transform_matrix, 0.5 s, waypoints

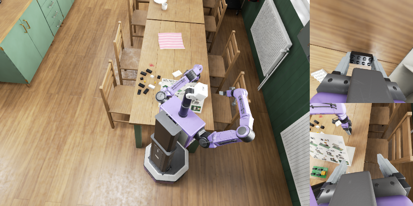R 506 -70 1091, 31 57 -76, 88 -48 0, 94. L 593 307 792, 0 0 -100, -66 -76 0, 62. Base. Camera -642 -405 2431, 38 39 -84, 76 -65 4
right matrix: 0.367 0.878 0.307 0.506 0.669 -0.478 0.568 -0.070 0.646 -0.003 -0.763 1.091; gripper: 0.094
left matrix: 0.755 -0.656 0.002 0.593 -0.656 -0.755 0.001 0.307 0.001 -0.002 -1.000 0.792; gripper: 0.062
base: 0.000 0.000 0.000

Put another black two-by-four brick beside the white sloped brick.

right matrix: 0.366 0.878 0.308 0.505 0.670 -0.479 0.568 -0.070 0.646 -0.002 -0.763 1.091
left matrix: 0.897 -0.442 0.005 0.446 -0.442 -0.897 -0.002 0.457 0.005 0.000 -1.000 0.812; gripper: 0.052
